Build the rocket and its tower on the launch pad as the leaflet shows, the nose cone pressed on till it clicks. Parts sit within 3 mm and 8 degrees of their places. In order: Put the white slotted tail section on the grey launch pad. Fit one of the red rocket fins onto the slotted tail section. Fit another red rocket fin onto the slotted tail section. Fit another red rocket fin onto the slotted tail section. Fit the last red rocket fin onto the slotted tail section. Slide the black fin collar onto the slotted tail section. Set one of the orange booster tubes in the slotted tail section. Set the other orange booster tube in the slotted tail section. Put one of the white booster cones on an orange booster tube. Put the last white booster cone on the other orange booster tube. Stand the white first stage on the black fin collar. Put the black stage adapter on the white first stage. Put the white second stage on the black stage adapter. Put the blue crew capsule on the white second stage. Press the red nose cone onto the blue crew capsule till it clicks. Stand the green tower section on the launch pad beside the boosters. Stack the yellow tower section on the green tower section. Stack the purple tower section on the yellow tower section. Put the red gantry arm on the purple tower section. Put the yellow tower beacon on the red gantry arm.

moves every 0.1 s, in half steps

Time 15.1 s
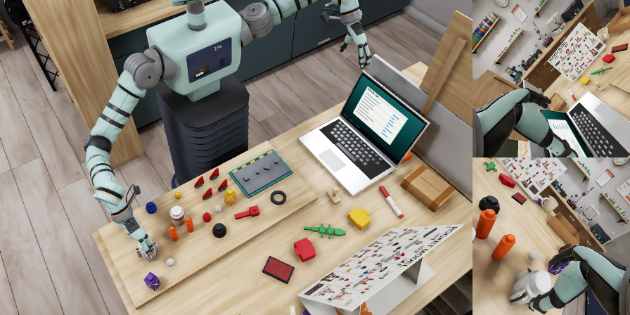C553 R420788383502600498562497422060t513504605i518575605m504576605e373766464 L589712511500600500443500582081t513510603i518411604m503410605e580694600

R499518502t500512500i500488500m500488500
R499510502t500513500i500488500m500488500
R499504504t500512500i500488500m500488500
Rt500501500i500499500m500499500
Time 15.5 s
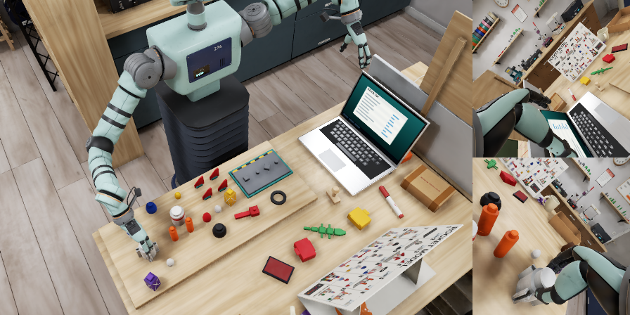C553 R420791383502600498562497422033t513517605i518562606m504562605e374768465 L589712511500600500443500582081t513510603i518411604m503410605e580694600

Rt500507499i500495499m500498499
Rt501516496i500489497m500497498
R499496502t502523494i500484496m500492498
R499486502
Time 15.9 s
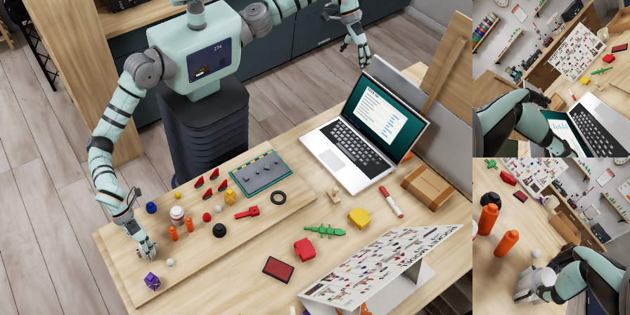C553 R420791383502600498562497422029t513519604i518561605m503561604e374768465 L589712511500600500443500582081t513510603i518411604m503410605e580694600

R501470502t502521494i499484496m500493499
R507446506500498500500
R514426515500494500500t502515496i499488497m500496499
R536414532500488500500
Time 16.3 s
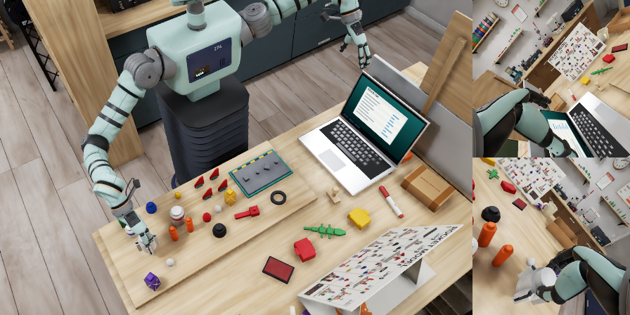C553 R423778385502600498565497424029t513519604i518560605m503560605e372763462 L589712511500600500443500582081t513510603i518411604m503410605e580694600

R558410549500484500500t502516496
R577424565500478500500t502519495i499486497m501495499e504470478
R588440575501472498500t502521494i499485496m501494498e515480477
R595456579501468498500t503522494i499484496e520484475
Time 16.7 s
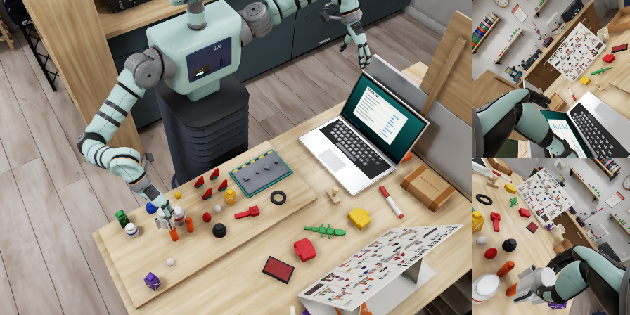C553 R440764400502600497577496437029t513519604i518560605m504560605e372756457 L589712511500600500443500582081t513510603i518411604m503410605e580694600

R599470582502468499500e529488473
R601480582502470499500e538494472
R601486582501470498500e548500471
R602494585501468498500e557506469
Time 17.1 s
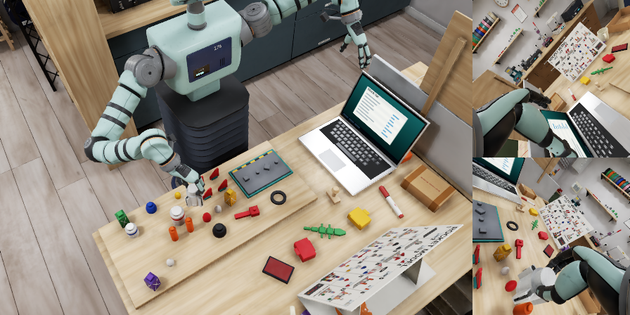C553 R462760418502600498590497456029t513519604i519560605m504560605e380754451 L589712511500600500443500582081t513510603i518411604m503410605e580694600

R602500585502468499500e567510472
R602506585502470499500e576516475
R602508585501470498500e584520479
R600514584501468498500e589524487
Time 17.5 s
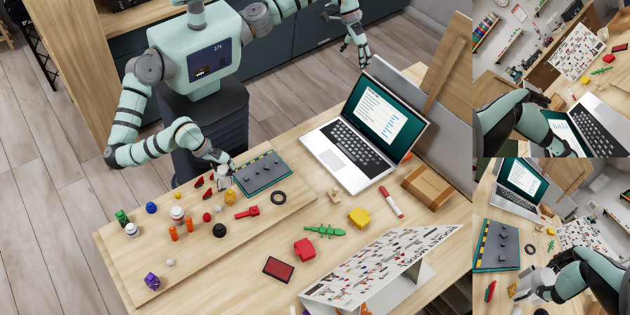C553 R485763436502600499597498478029t513519604i519560605m504560605e396757446 L590712511500600500443500582081t513510603i518411604m503410605e580694600

R600518584501468498500e595526495
R600524584501468498500e599530505
R599530582501470498500e598532515
R595538579501474498500e593534524
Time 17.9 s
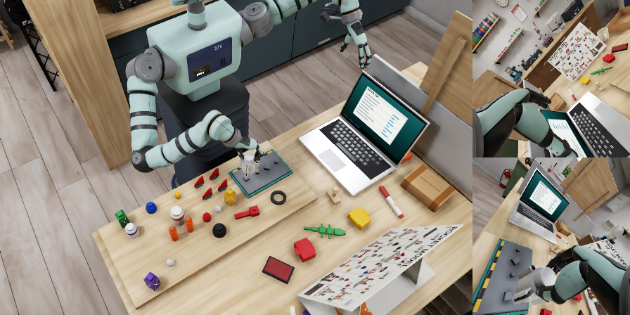C553 R507769454502600500600498500029t513519604i519560605m504560605e417762446 L590712511500600500443500582081t513510603i518411604m503410605e580694600

R588544576501478498500e584536532
R569546562501484498500
R551546545501490498500
R527538527
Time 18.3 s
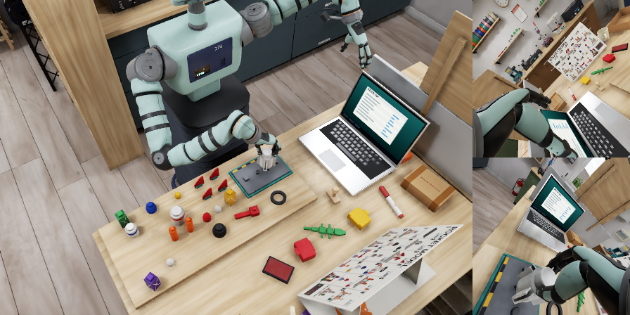C553 R521780466502600500599498511029t513519604i519560605m504560605e432769453 L590712511500600500443500582081t513510603i518411604m503410605e580694600

R511526514
R503514505t503519495i498486497m500495499
Rt502515496i498489497m500496499
hold
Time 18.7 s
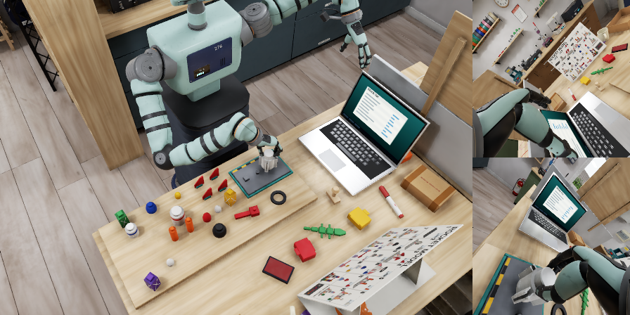C553 R522783466503600500599497511029t514519604i517561605m503560605e432771455 L590712511500600500443500582081t513510603i518411604m503410605e580694600

R498496501
hold
hold
hold
R494498498
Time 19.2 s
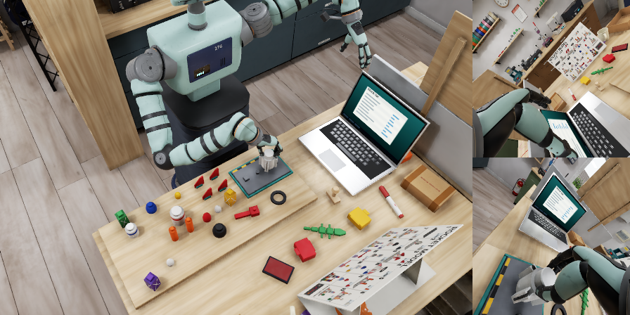C553 R522783466503600500599497511029t514519604i517561605m503560605e432771455 L590712511500600500443500582081t513510603i518411604m503410605e580694600

hold
hold
R498496501
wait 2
R496500501
R494502500
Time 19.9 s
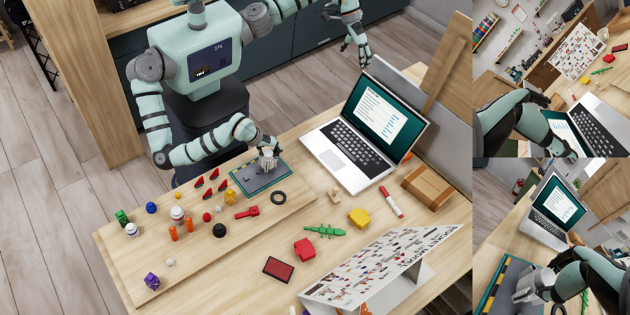C553 R521783466503600500599497511029t514519604i517561605m503560605e432771455 L590712511500600500443500582081t513510603i518411604m503410605e580694600

R496504501
R498504501t500515496
R498506501
R498506501
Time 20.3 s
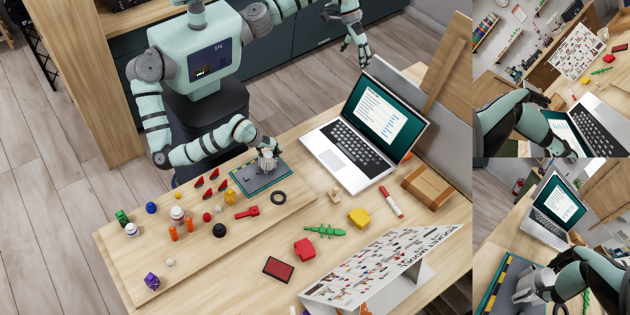C553 R521785466503600500599497511030t513519604i517560605m503560605e431772456 L590712511500600500443500582081t513510603i518411604m503410605e580694600

R496506501
R496506501
R498506499
R498504501
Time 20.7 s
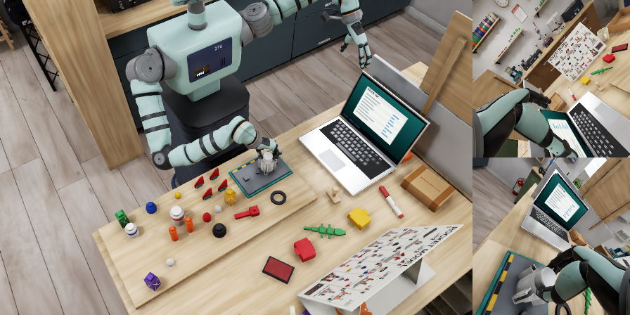C553 R521787466503600500599497511030t513519604i517560605m503560605e431773457 L590712511500600500443500582081t513510603i518411604m503410605e580694600

hold
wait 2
Rt501508499i500494499m500498500
R498494499t501500500i500499500m500499500
Rt500499500i500501500m500501500
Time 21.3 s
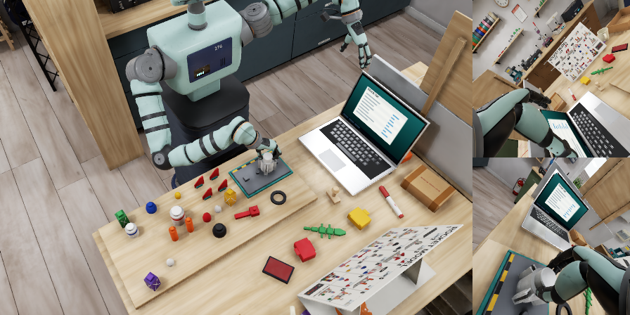C553 R521787466503600500599497511031t513517604i518561605m503560605e431773457 L590712511500600500443500582081t513510603i518411604m503410605e580694600

Rt500499500i500502500m500502500
Rt500499500i500502500m500503500
Rt500498500i500503500m500503500
R496496501t500494500i500505500m500505500
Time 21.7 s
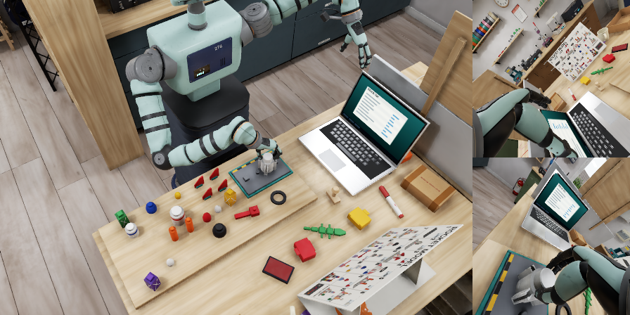C553 R521787466503600500599497511037t513515605i518564605m503564605e431773457 L590712511500600500443500582081t513510603i518411604m503410605e580694600

R496486501
R494472498t500496500i500503500m500503500e504492495
R471456487501512498500
R444448473501528496500m500501500
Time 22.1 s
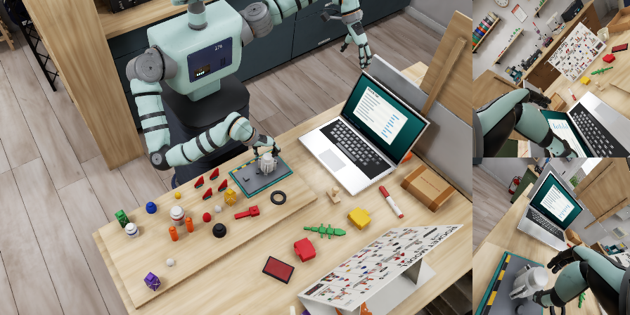C553 R517780464504600500600496504045t513510605i518568605m503567605e429771455 L590713511500600500443500582081t513510603i518411604m503410605e580694600

R415466458499546496500
R393490447498562493500e401512502
R386508443498568493500e394524520
R386518443497570495500e397522532
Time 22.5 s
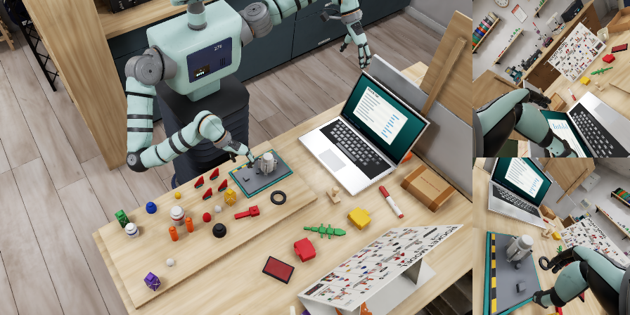C553 R495779452509600496591491459045t513510605i518568605m503568605e409773454 L589712511500600500443500582081t513510603i518411604m503410605e580694600

R388526443497570495500e402522542
R391532446497568497500e410522548
R400536451496558499500
R413536457496546499500
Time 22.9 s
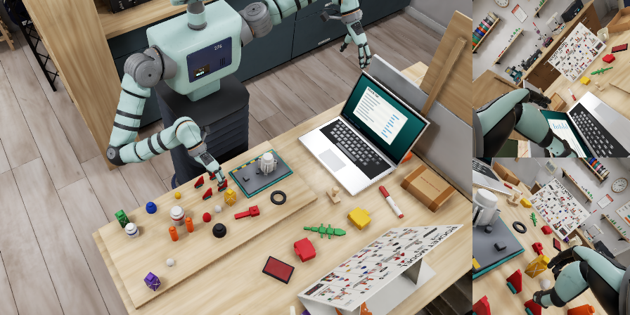C553 R473786440509599491563487423045t513510605i518568605m503568605e389777464 L590712511500600500443500582081t513510603i518411604m503410605e580694600

R436530468496528499500
R460520482498512501500
R480510492
hold
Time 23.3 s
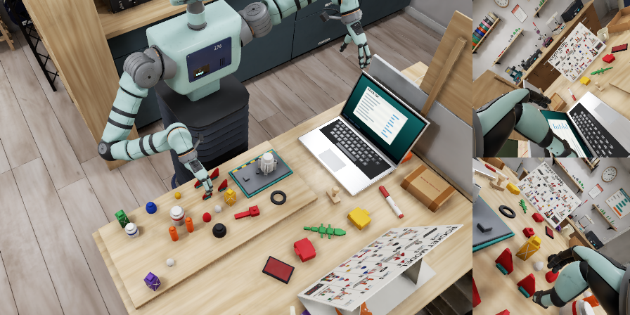C553 R465790436508599489555486418045t513510605i518568605m503568605e380777470 L589712511500600500443500582081t513510603i518411604m503410605e580694600

hold
hold
hold
hold
R498512501500502500500t500505500i500495500m500495500
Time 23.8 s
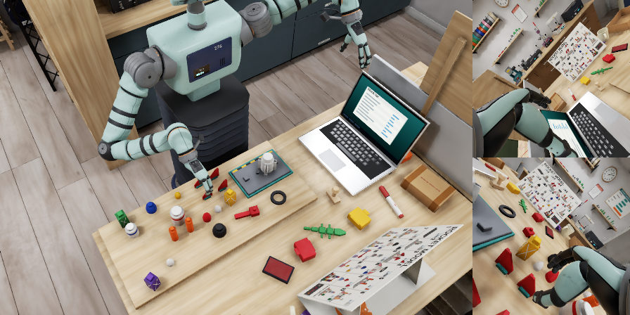C553 R465791436508599488555486418045t513510605i518568605m503568605e380778470 L590712511500600500443500582081t513510603i518411604m503410605e580694600

R498528499
R498534499t500505500i500495500m500495500
R499534502t500504500i500495500m500495500
R499532502t500504500i500495500m500495500
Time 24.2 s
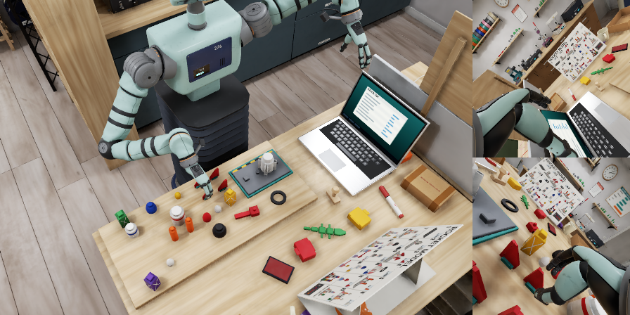C553 R465798436507599489555486417034t513515605i518562605m503562605e379779473 L590712511500600500443500582081t513510603i518411604m503410605e580694600

R498528501t500504500i500495500m500495500
R498522501t500504500i500495500m500495500
R498514501t500505500i500495500m500495500
R498504501t500505500i500495500m500495500
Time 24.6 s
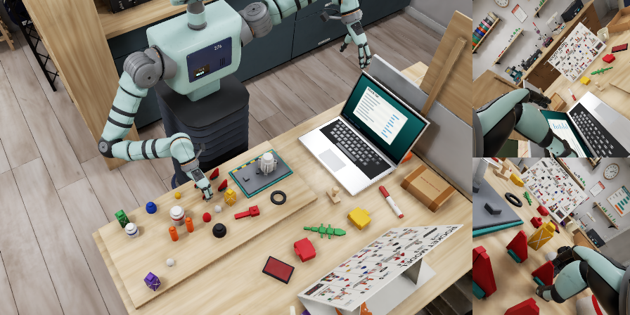C553 R465803436507599489555486417023t513520605i518556605m503556605e378780475 L590712511500600500443500582081t513510603i518411604m503410605e580694600

Rt500505500i500494500m500495500
Rt499505500i500494500m500495500
Rt499505500i500494500m500495500
Rt500505500i500494500m500495500
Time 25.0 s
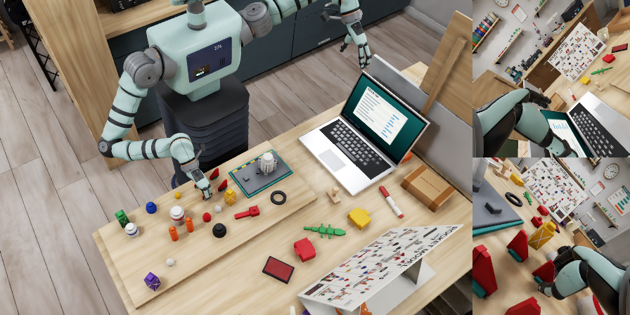C553 R465804436507599489555486417011t513526605i518549606m503550605e378780476 L590712511500600500443500582081t513510603i518411604m503410605e580694600

Rt500505500i500494500m500495500
Rt500506500i500494500m500495500
Rt500506500i500498499m500495500
Rt500506500i500499499m500500499
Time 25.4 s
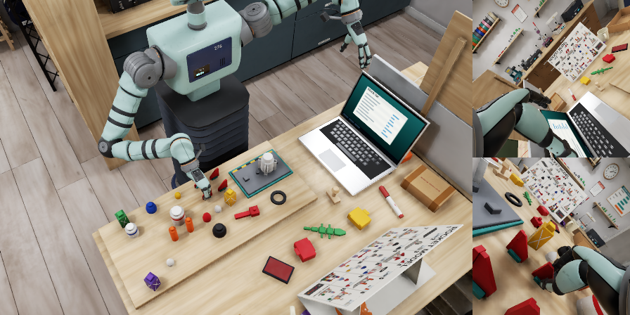C553 R465803436508599489555486417001t513531605i518545606m503545606e378780475 L590712511500600500443500582081t513510603i518411604m503410605e580694600

Rt501507498i500492498m500497499
Rt502520491i498484493m501493496
R499488504t504531482i497475487m501488494
R501474504t505534478i495473484m501487492
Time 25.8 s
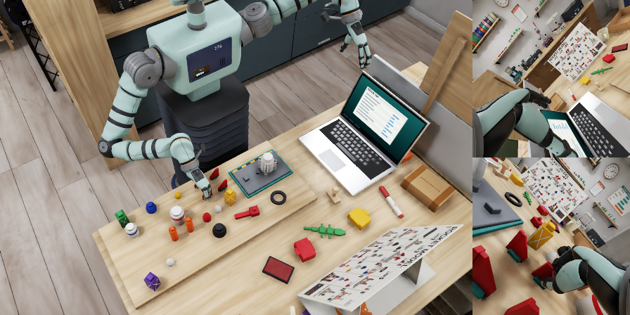C553 R465803436507599489555486417000t513533605i520543606m503544605e378780475 L590712511500600500443500582081t513510603i518411604m503410605e580694600

R512454508498494499500t505534479
R530438511498486499500i496474485m502488493
R561436520500470500500
R591444531502454501500
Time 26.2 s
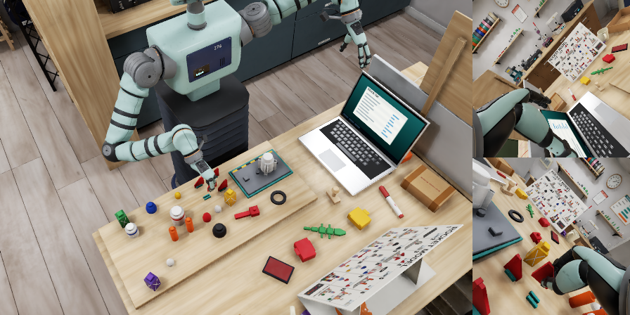C553 R473791439509599489564486425000t512533604i518543606m502544605e385779468 L589712511500600500443500582081t513510603i518411604m503410605e580694600

R610458537502448501500
R618470540501446498500
R617480541501444498500
R615486543501446498500
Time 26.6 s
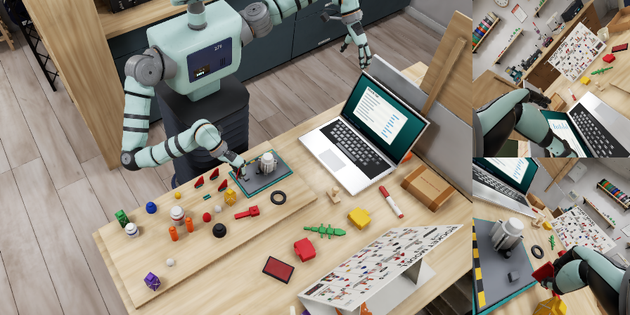C553 R498785447512599494589487456000t512533604i518543606m502543605e405775457 L590712511500600500443500582081t513510603i518411604m503410605e580694600

R599494538501458498500
R581500531501470498500
R554504521501484498500
R529506513501494498500
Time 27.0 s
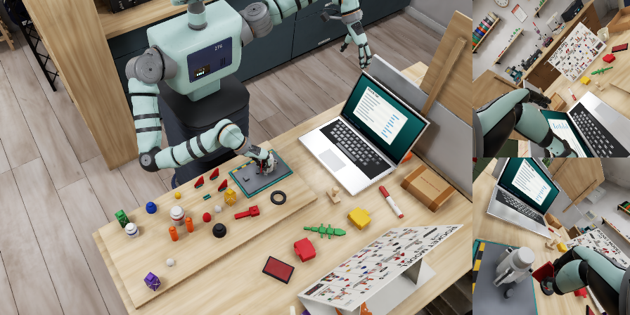C553 R517785454513599497597487478000t512533604i518543606m502543605e421773454 L590712511500600500443500582081t513510603i518411604m503410605e580694600

R513504506
hold
R498498501501500498500
hold
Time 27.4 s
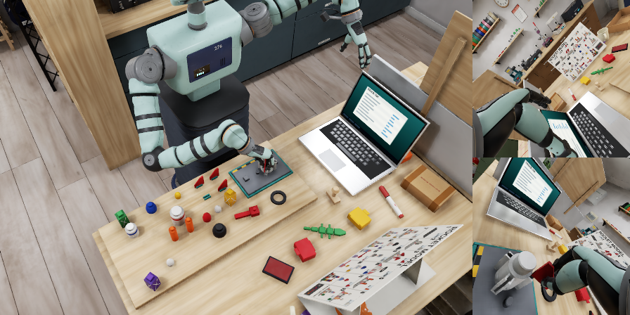C553 R519786455513599497597486479000t512533604i518543606m502543605e422773455 L590712511500600500443500582081t513510603i518411604m503410605e580694600

hold
R501498498503498503500
R503498497508498507500
R501500498
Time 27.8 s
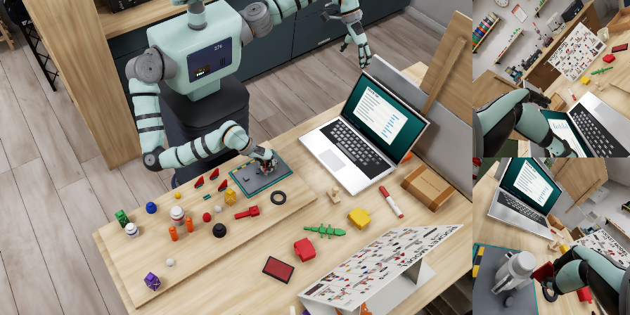C553 R519786455511599500597489480000t512533604i518543606m502543605e424772454 L590712511500600500443500582081t513510603i518411604m503410605e580694600

R496500499
R494502500502500501500
R495502503
R498502501
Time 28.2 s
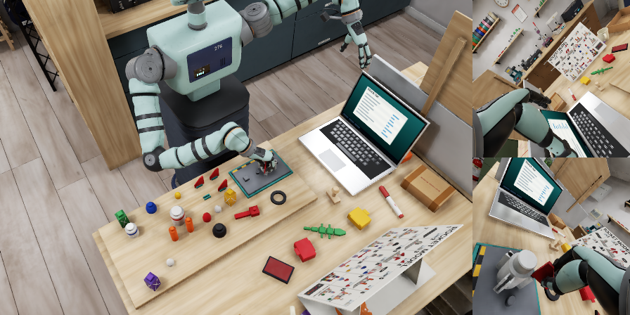C553 R519787455510599502597491480000t512533604i518543606m502543605e423772454 L590712511500600500443500582081t513510603i518411604m503410605e580694600

R501500502
R502498501
R502498501
hold
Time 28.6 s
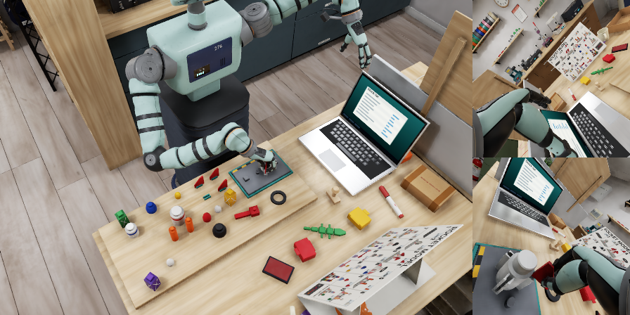C553 R520788455510599502597491480000t512533604i518543606m502543605e424772454 L590712511500600500443500582081t513510603i518411604m503410605e580694600

R495498503
R493498502
R494498500
hold
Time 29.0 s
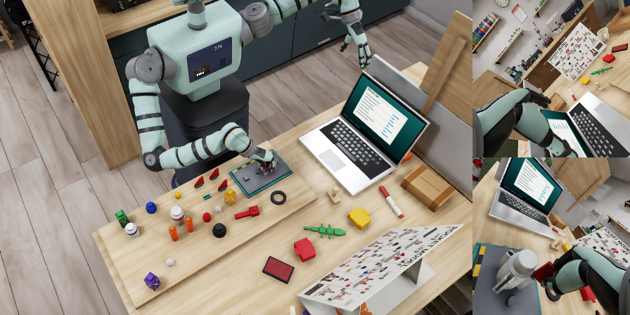C553 R519788455510599502597490480000t512533604i518543606m502543605e423773454 L590712511500600500443500582081t513510603i518411604m503410605e580694600

R498500499
R498504499
R498506499
hold
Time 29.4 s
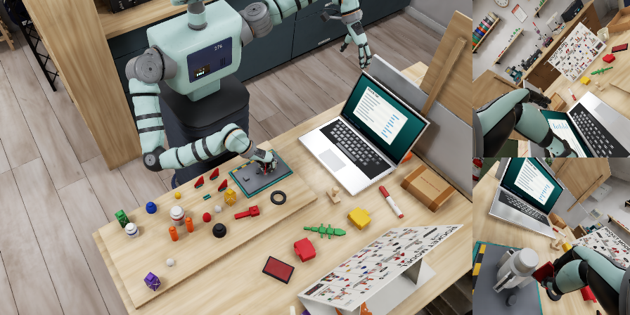C553 R519789454510599502597490480000t512533604i518543606m502543605e423773455 L590712511500600500443500582081t513510603i518411604m503410605e580694600

hold
R498498501
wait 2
R498500501i497473484m503487492
R498504501
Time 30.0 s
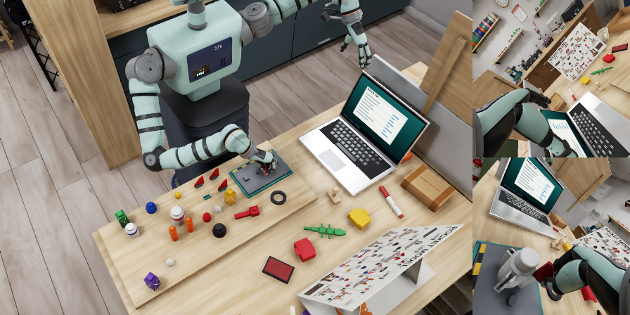C553 R519789455510599502597490480000t512533604i518543606m502543605e423773455 L590712511500600500443500582081t513510603i518411604m503410605e580694600

R496512501
R496518501m502488493
R498520501
R498520499
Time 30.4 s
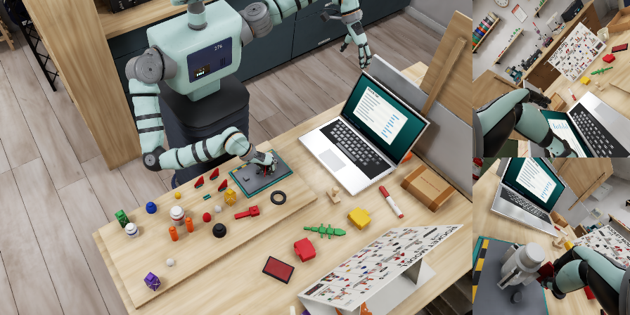C553 R519794455510599502597491480000t512533604i518543606m502543605e422775456 L590712511500600500443500582081t513510603i518411604m503410605e580694600

R498520499
R498520501
R498514501
R498508501
